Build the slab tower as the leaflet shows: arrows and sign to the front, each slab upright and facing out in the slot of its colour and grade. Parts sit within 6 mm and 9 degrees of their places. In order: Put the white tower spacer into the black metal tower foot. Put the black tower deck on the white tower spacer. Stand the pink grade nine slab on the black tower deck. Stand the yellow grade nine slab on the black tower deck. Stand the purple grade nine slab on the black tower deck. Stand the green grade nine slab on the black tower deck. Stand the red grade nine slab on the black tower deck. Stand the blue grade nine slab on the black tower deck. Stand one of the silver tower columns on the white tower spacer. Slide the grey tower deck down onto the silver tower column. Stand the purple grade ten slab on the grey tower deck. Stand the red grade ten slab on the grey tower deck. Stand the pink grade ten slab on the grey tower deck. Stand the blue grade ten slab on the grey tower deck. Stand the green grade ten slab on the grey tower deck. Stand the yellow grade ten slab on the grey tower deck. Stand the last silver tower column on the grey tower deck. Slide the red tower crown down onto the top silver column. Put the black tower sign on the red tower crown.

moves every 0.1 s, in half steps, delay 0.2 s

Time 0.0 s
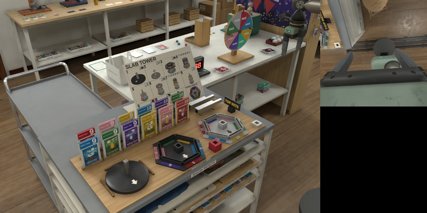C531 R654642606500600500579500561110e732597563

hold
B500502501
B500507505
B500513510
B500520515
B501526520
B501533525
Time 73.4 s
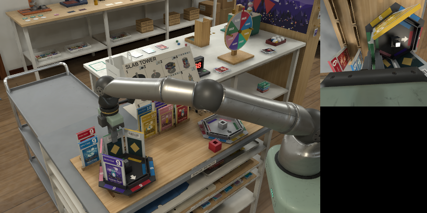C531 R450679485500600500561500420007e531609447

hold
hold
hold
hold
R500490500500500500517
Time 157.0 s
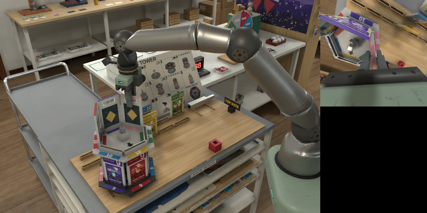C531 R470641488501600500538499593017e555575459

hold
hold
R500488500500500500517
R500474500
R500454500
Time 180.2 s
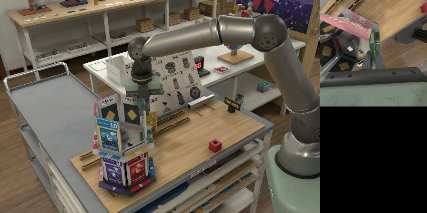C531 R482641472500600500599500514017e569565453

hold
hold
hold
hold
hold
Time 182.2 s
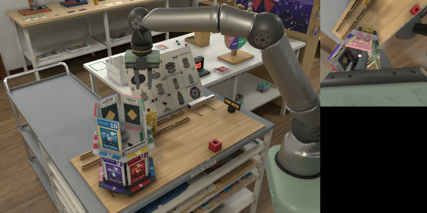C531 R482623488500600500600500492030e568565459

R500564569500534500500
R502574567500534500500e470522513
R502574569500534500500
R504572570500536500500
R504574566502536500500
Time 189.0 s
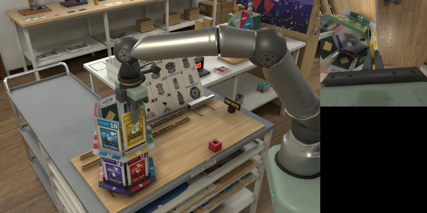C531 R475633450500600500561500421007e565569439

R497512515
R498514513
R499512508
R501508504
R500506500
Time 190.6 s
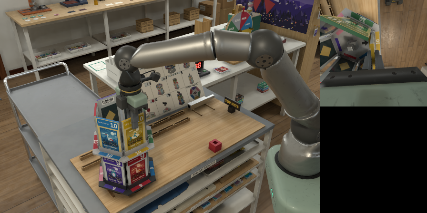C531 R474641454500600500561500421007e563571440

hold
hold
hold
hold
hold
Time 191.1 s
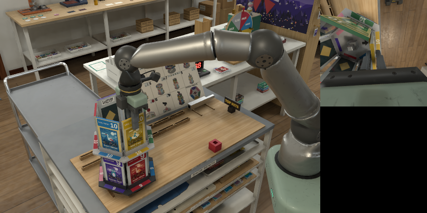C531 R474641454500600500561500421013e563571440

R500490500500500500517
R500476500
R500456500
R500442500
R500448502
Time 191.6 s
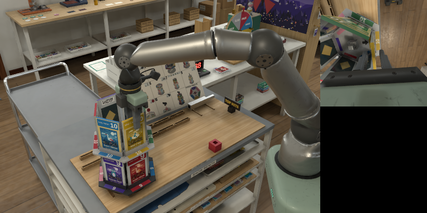C531 R474638454500600500561500421030e563570440

R498460502
R496464511495500505500
R494464521490500510508
R488454537484502515500
R482446546481502520500
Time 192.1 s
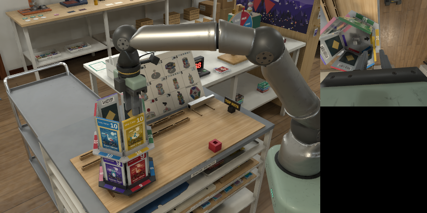C531 R474625454499600498561500421030e564569442

R477450555480500524500
R474460561478500526500
R469474566476500527500
R465490569477500529500
R463504567479502528500
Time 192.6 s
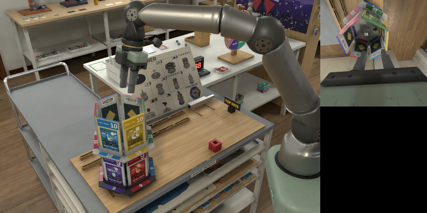C531 R469613468479596481561498421038e567566453

R462516560478502526500
R456534548476502527500
R452546539478502524500
R458546526481502520500
R468542516486502515500
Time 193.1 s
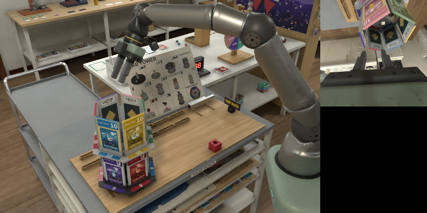C531 R458615485456581462561496421038e565567465

R481530507492500510500
R488518500
hold
R498504498
hold
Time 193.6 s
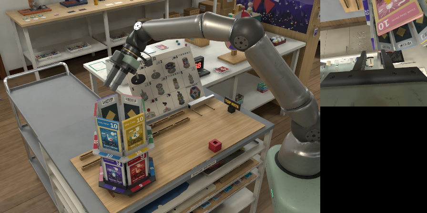C531 R451625489447571453561494421038e560572471

hold
hold
R508504497
R511508494502500502500
R513510492505502505500
R509512492507502507500
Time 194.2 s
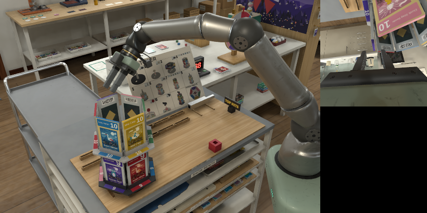C531 R451626488447571454561494421038e560572471

R501514492
R488518490
R481522487
R481524483
R483522487
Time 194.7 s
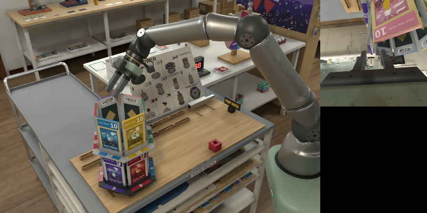C531 R452629486444571457561500421038e562569469

R488514492
R495506495
R498502498
hold
R500500500500500500497
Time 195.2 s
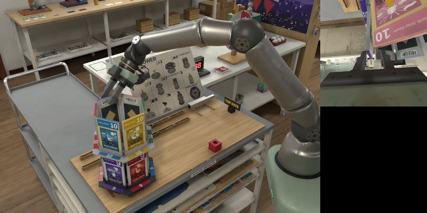C531 R448634483444571457561500421038e559572468

hold
R500500500500500500497
hold
R500500500500500500497
hold
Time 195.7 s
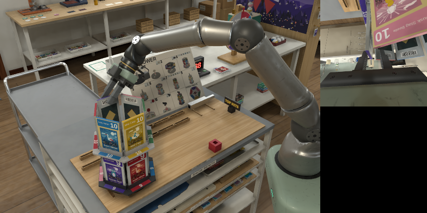C531 R448634483444571457561500421032e559572468

R500500500500500500497
hold
R500500500500500500497
hold
R500500500500500500497
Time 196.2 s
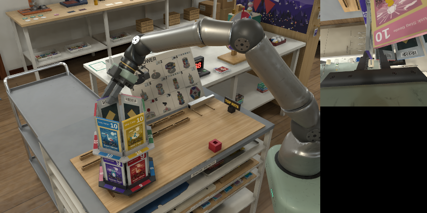C531 R448634483444571457561500421026e559572468

hold
R500500500500500500497
hold
R500500500500500500497
hold
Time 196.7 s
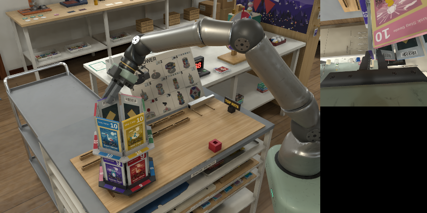C531 R448634483444571457561500421017e559572468

hold
hold
hold
R505490505500500500516
R510478508
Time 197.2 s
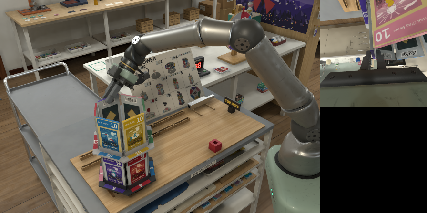C531 R448634483444571457561500421014e559572468

R517466513
R521460515
R522466519
R522480521500500500513
R535490535
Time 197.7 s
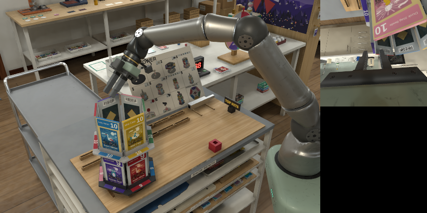C531 R451627486444571457561500421030e562569469

R552494552e522486510
R562498566
R567504571
R570512575502500498500
R570518575
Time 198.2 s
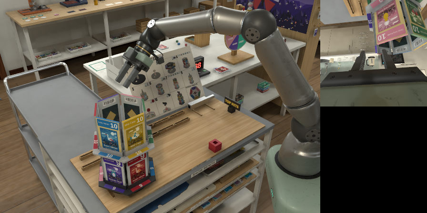C531 R463624497444571457561500421043e568566471

R566528574
R563534572
R561542570
R559548571502500498500
R555554570
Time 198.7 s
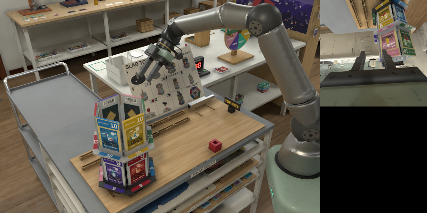C531 R482630518444571457561500421043e574564479

R555558568
R555558568502500498500
R555556568
R557554567
R559550571
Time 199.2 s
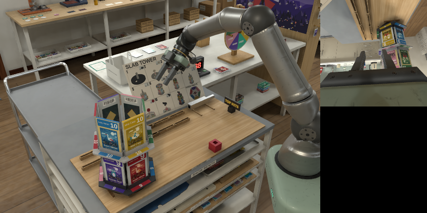C531 R497645537445572458561500421043e572568489

R559548571e490532548
R559550569
R557552569
R557550571
R557550569
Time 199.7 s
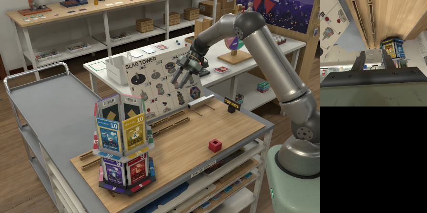C531 R514659556445573458561500421043e570576503

R557552567
R557552569
R557552569
R557552569
R557554569
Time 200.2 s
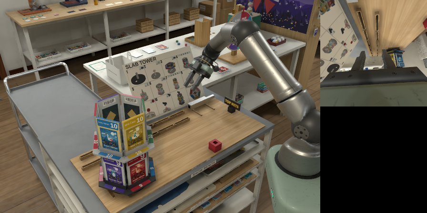C531 R530673575445573458561500421043e572589520

R557554569
R557554567
R557552567502502500500
R552550564
R542544554
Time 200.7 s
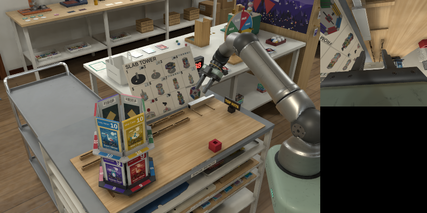C531 R546688594446573458561500421043e580607537

R531536539
R516524522
R503514508
hold
hold
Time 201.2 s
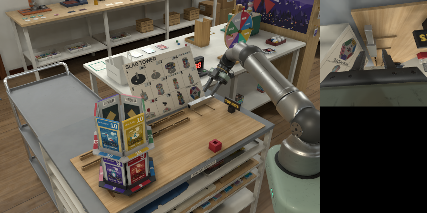C531 R556699607445573459560500420043e589623547

hold
R494506499
R487512496500498498500
R482520491e481510493
R479526485
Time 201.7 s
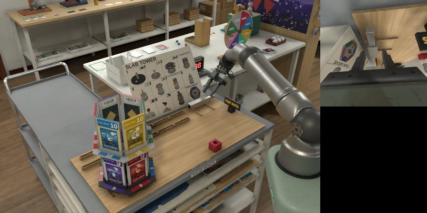C531 R555700607446573459560500420043e589624547

R477530484
R479528485
R483522487
R488514492
R495508497
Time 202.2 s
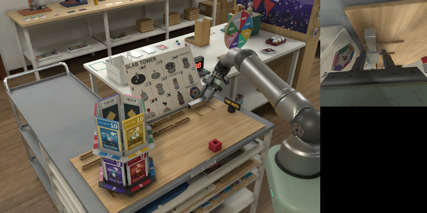C531 R549707603446573458561499421043e584626546

R500502498
hold
R500500500500500500460
R500500500500500500460
R500500500500500500466
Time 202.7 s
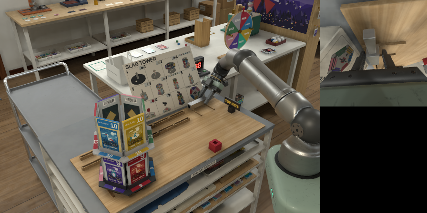C531 R548709602446573458561500421043e583626545

hold
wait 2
R500488500
R500472500
R497448496502498500500
R494428491502496500500
